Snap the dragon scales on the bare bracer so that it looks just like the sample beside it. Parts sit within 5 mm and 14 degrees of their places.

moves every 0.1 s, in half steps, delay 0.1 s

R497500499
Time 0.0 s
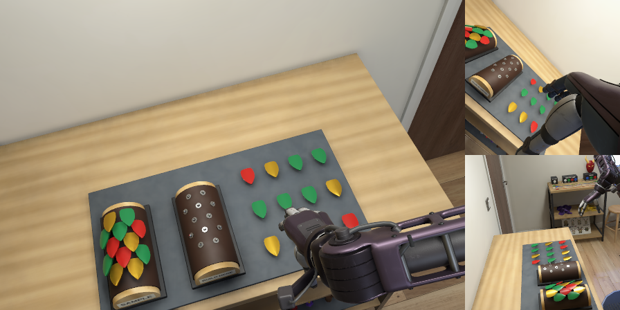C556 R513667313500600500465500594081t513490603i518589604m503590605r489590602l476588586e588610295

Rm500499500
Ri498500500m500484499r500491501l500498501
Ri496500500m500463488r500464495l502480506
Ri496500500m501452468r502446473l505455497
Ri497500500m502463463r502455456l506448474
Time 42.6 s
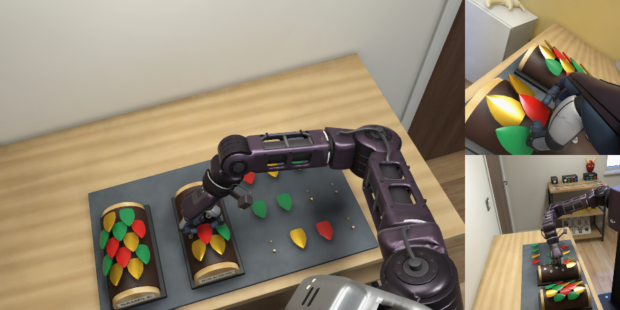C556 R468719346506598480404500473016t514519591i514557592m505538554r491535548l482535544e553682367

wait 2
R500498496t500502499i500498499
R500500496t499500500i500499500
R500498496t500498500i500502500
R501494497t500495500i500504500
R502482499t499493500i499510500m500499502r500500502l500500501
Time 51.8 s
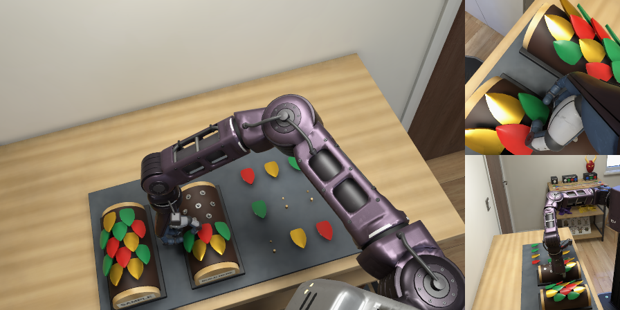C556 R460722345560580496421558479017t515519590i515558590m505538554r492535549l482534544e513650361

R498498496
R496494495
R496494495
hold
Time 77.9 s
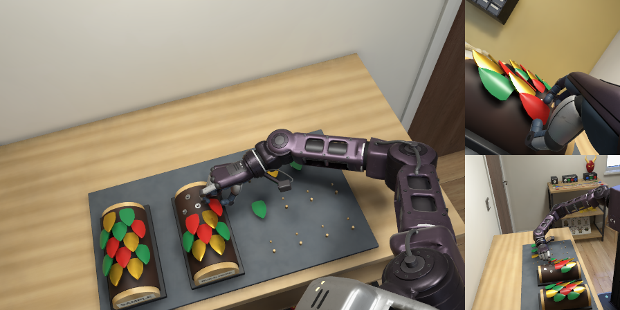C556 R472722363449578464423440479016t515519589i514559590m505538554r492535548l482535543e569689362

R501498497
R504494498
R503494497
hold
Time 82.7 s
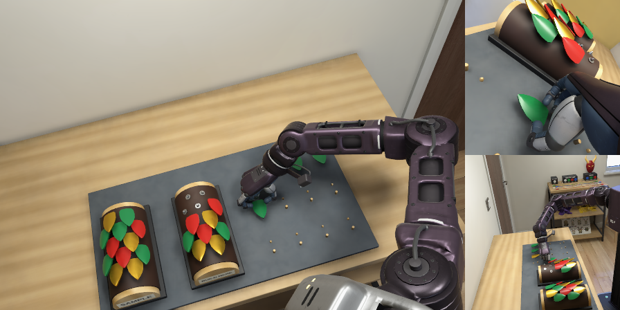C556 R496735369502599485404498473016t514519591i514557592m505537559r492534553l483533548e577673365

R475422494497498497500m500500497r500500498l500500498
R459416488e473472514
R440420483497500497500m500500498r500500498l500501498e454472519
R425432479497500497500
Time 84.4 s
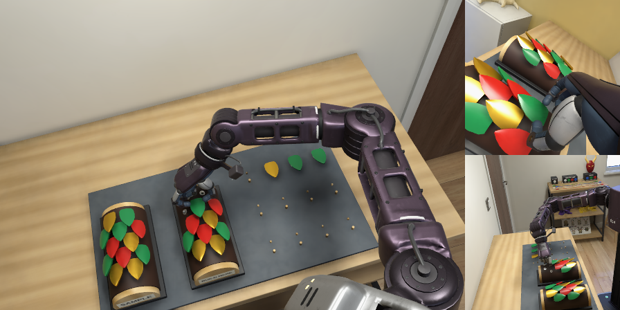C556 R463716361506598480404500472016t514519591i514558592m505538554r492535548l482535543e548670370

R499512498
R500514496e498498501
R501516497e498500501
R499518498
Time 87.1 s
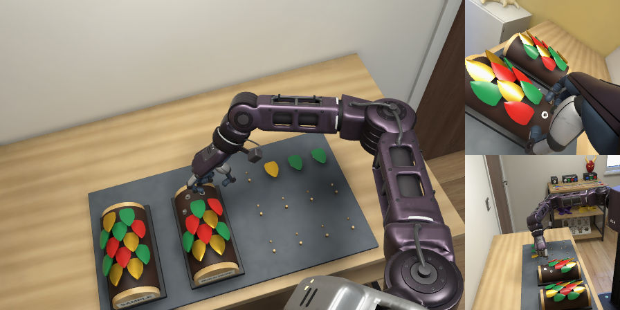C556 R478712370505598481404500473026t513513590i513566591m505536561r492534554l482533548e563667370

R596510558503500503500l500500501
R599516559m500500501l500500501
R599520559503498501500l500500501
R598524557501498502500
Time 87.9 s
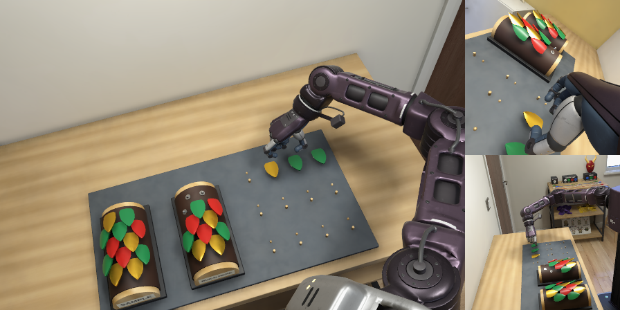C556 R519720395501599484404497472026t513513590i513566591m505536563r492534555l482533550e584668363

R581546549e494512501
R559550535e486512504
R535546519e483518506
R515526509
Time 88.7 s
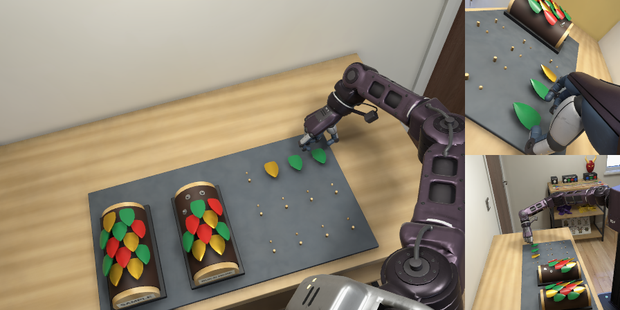C556 R535732405501599484404497472026t513513590i513566591m505536563r492534555l482533550e582671363

R499524498501500497500
R499530498
R499526498501502497500
R498516496
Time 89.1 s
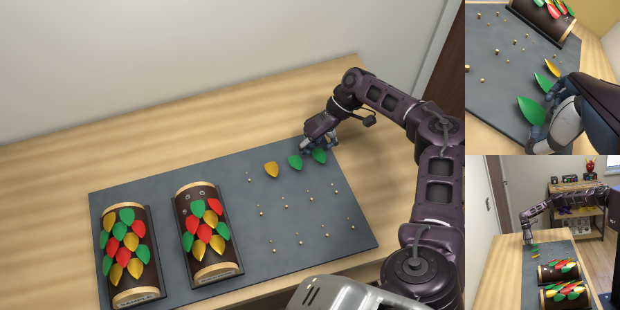C556 R535738405503599484404498472026t513513590i513566591m505536563r492534555l482533550e580674364

hold
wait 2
R500498500t501505500i501495500
R500500500
hold
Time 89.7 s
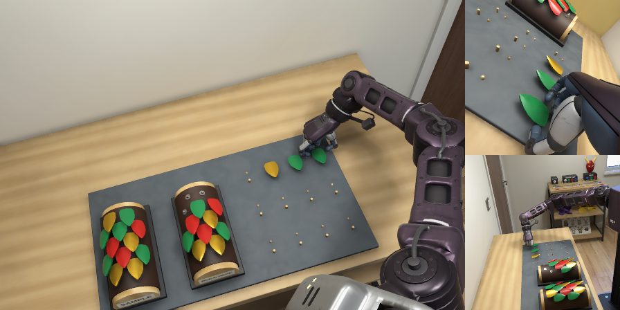C556 R535738405503599484404498473023t513514590i514564591m505536563r492534555l482533550e580674364

Rt500502500i500495500
Ri500495500
Rt500501500i500495500
Rt500503500i500500501
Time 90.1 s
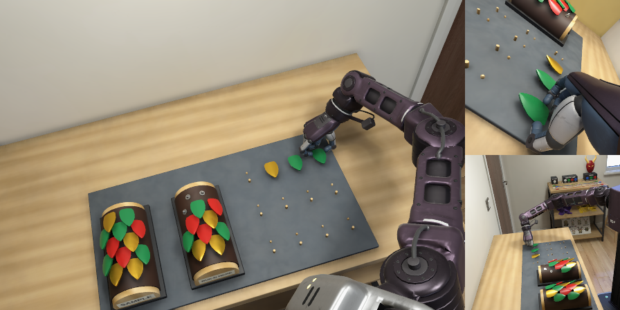C556 R535739405503599484404498473017t514518591i514558592m505536563r492534555l482533550e580674364

Rt500500499i500499500
Rt500503499i500497498m500500499r500500499
Rt500503499i501495498m500500497r500500497l500500498
Rt500504499i501495498l501500498
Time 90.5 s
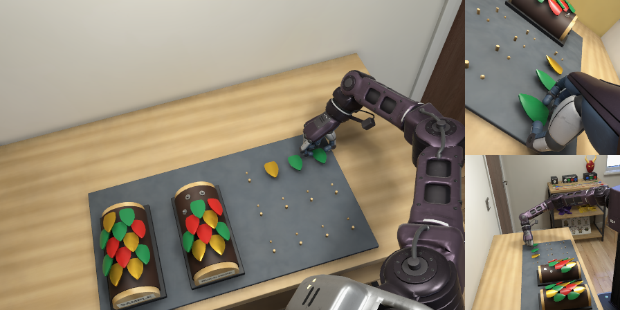C556 R535738405503599484404498473016t514519590i514558591m505536562r492534555l482533550e580674364

Rm500500497
Rm500500497r500500498l501500498
R499498498t500503499r500500498
R498486496m500500497r500500498l500500498
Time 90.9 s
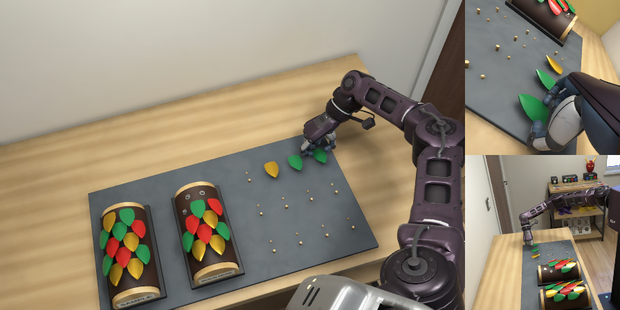C556 R535738405503599484404498473015t514519590i514558592m505536558r492534552l483533547e580674364

R495470494
R479454487m500500498r500501498l500501498
R459444477
R436440465502500495500
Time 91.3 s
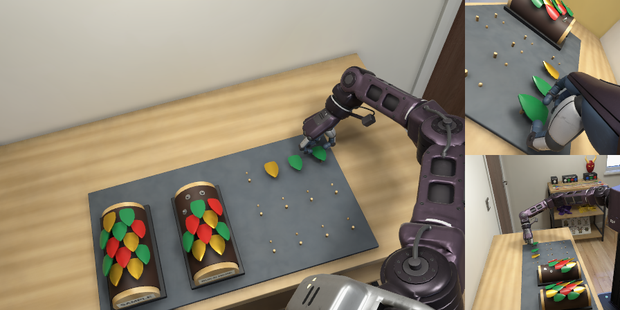C556 R532732404503599484404499473015t514519591i514558592m505536556r492534550l482533545e583671363

R419442457503500488500m500501499r500501499l500501499
R408446451503500483500
R405452450504500479500e462478517
R404458447505500476500
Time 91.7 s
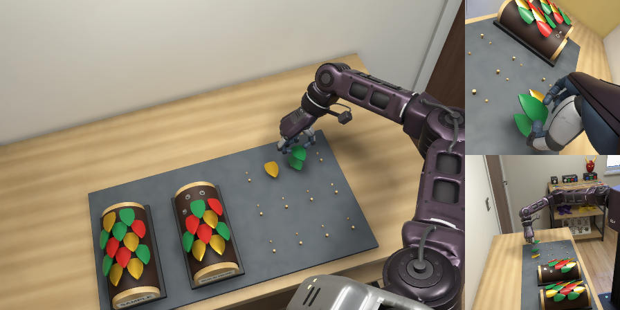C556 R516721395512598487404508473016t514519591i514558592m505537555r492535549l482534544e579666366

R402460448505502476500e432476524
R401464446504502474500e417462524
R401466446505500472500e401444523
R400470444507500471500
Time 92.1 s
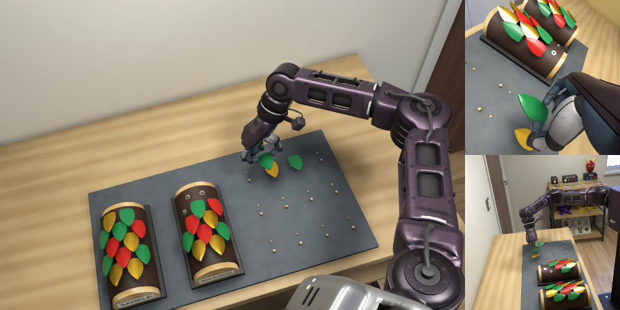C556 R497713385530595490407526474016t514519591i514558592m505537555r492535549l482534544e561659370

R401474446507502473500
R400478444506502473500e370426488
R400480444505500476500e362410472
R401482446507502477500e365434458
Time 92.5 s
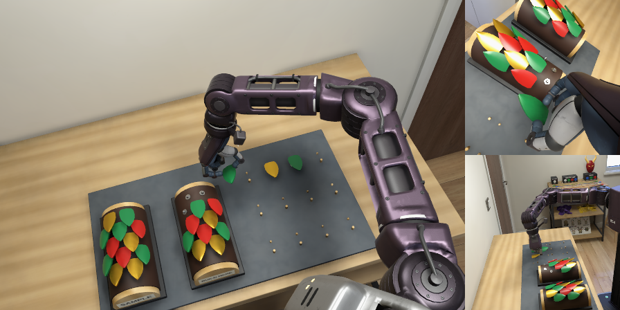C556 R477708374548587494414546476016t514519591i514558592m505537555r492535549l482534544e535645368

R401492441504502480500e367468448
R404502442504500485500e376494444
R410516442502500490500e394516445
R441542452502500495500e429536464
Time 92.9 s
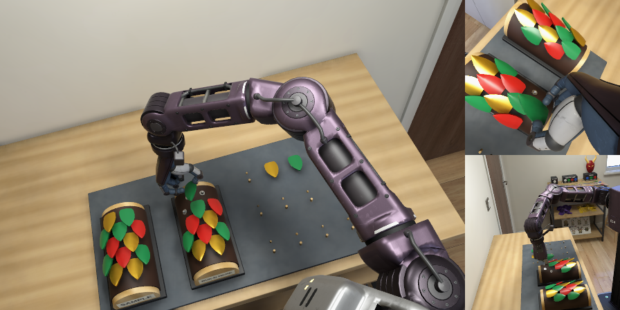C556 R457707363560580496421557478016t514519591i514558592m505537555r492535549l482534544e509643357

R473560468e467540484
R501558488
R515544500
R514522502
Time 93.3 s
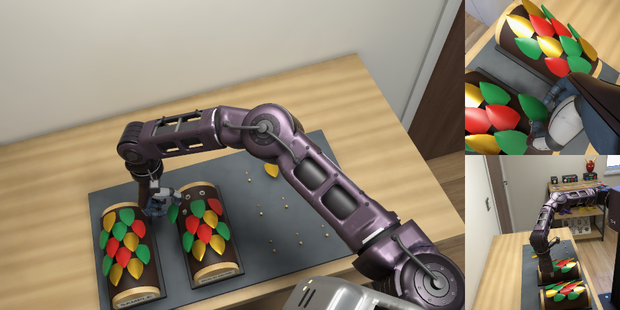C556 R452717358561579496422559478016t514519591i514558592m505537555r492535549l482534544e506650356

R506506499
hold
hold
hold
R504502498
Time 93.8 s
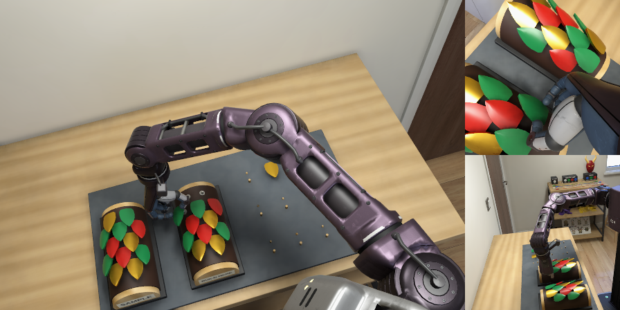C556 R454719358561579496422559478016t514519591i514558592m505537555r492535549l482534544e507650356

R505508502500502500500
R507510501
R507510501
R509510500
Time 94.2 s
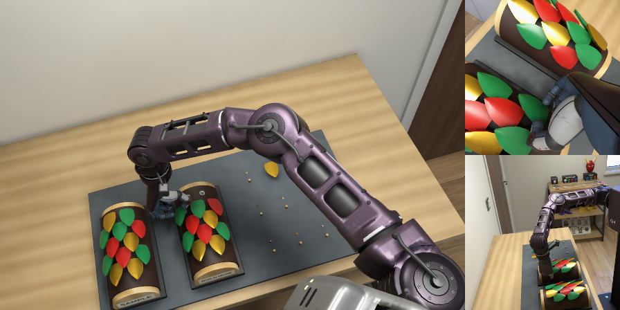C556 R455721359561579496422559479016t514519591i514558592m505537555r492535549l482534544e508651357

R511512500
R512516501
R516520502
R516522502
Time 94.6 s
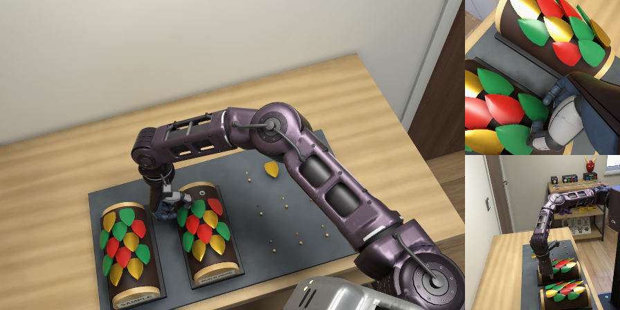C556 R456722359560580496421558479016t514519590i514558590m505537555r492535549l482534544e509651358

R516524502
R516524502
hold
R509514500
R502506499
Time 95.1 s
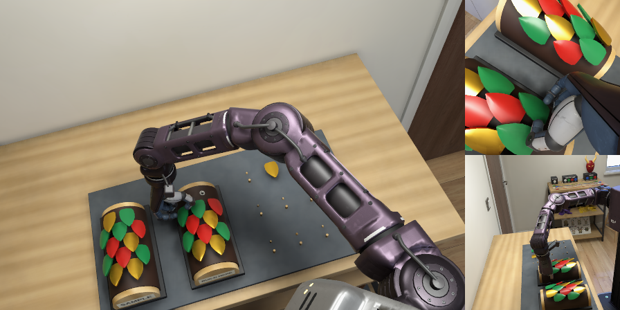C556 R456722359560580496421558479016t515519589i515559589m505537555r492535549l482534544e509652358

R498498496499500498500
R496494495
R496494495
hold
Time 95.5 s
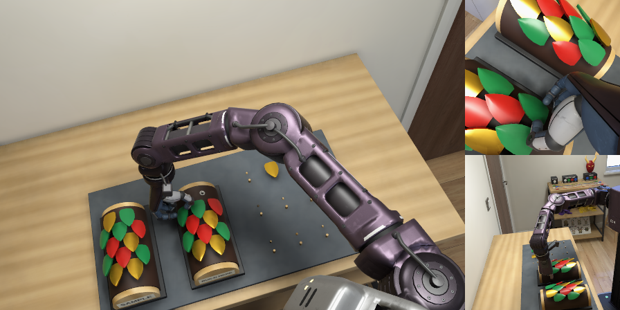C556 R455722359561579495422559479016t514519591i514558591m505537555r492535549l482534544e508652358

hold
R498496496t500502499i500497499
R499498498t501500500i500500499
R498496496t500498500i500502500
R497494497t500495500i500505500
R489484494t499493499i499508500m500500502r500500502l500500501
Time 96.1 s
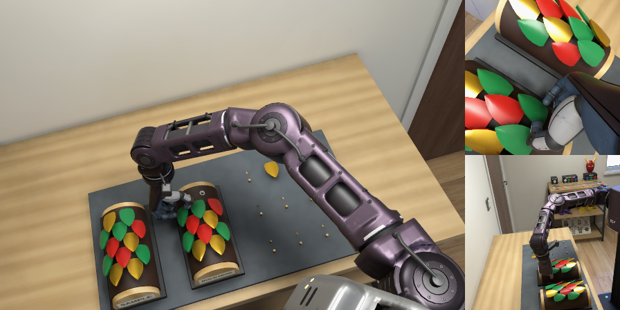C556 R455721359560580495422558479017t514518591i514559591m505537555r492535549l482534544e508651357

R484470494t499495500m500499504r500499504
R485444500501500502500m500499506l500499505
R496426511498500505500m500500505r499500503l500499504
R532434532497500512500m500500504r500500502
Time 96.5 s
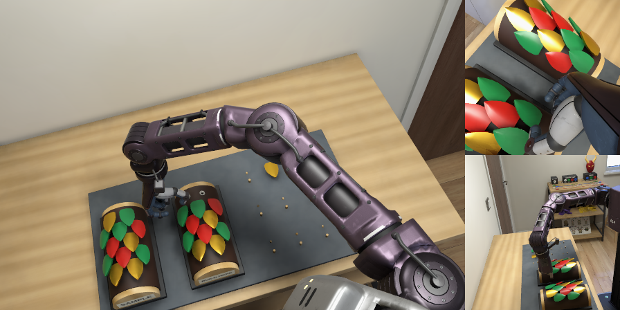C556 R452713359560580495421558479026t513513591i513566591m505536559r492534552l482534547e508647357

R570458549496498520500r500500502e601466549
R595482560494498527500l500500501e630478556
R601498560493498529500r500500502e638498548
R603508559492498532500e643518539
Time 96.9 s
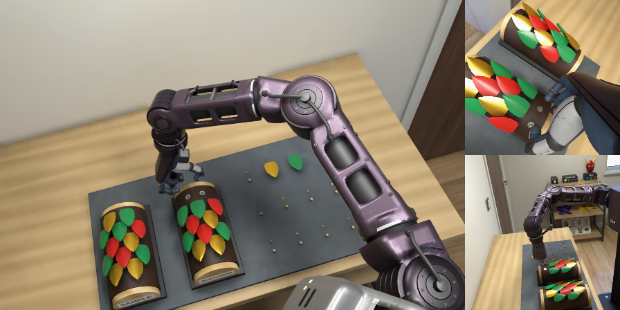C556 R466706369547588493413544476026t513513591i513566591m505536562r492534554l482533549e532643367

R600516556492498532500l501499501e638528524
R601522553492498532500
R601528553493498534500
R601532553494500531500
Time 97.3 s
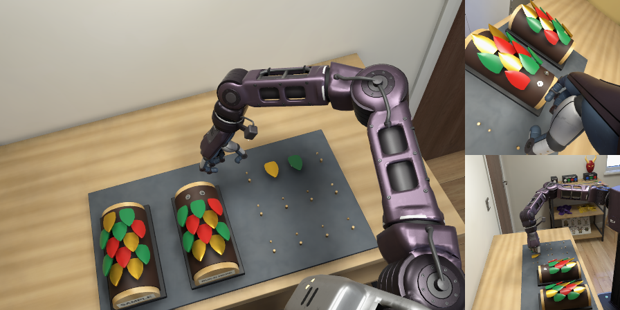C556 R486710381525596489406521473026t513512591i513566591m505536562r492534556l482533550e559650370

R598536552493500529500
R595542551494498525500
R592548549496498521500e553534485
R586556545498500514500e529528491
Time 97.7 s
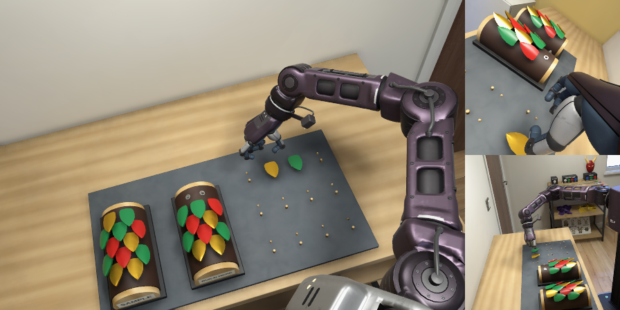C556 R506718393505599484404501472026t513512591i513566591m505536562r492534556l483532550e575659367

R575560541
R552558527
R528548514
R510530502
